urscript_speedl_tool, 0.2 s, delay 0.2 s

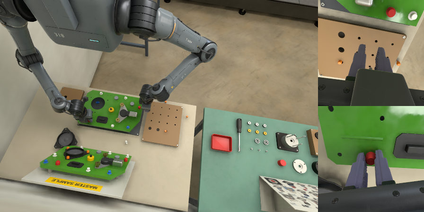R -394 1071 361, 0 100 0, 100 0 9, 18. L -20 993 418, 0 100 0, 15 0 99, 21. Base. Camera 1135, 5 92 40, 100 -5 0

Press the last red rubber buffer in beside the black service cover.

speedl(in_tool([-0.002, 0.000, 0.018, 0.00, 0.00, 0.00]), a=5) # right
rq_move(255) # right
speedl(in_tool([0.000, 0.000, 0.000, 0.00, 0.00, 0.00]), a=5) # left
rq_move(197) # left
set_base([0.000, 0.000, 0.00])
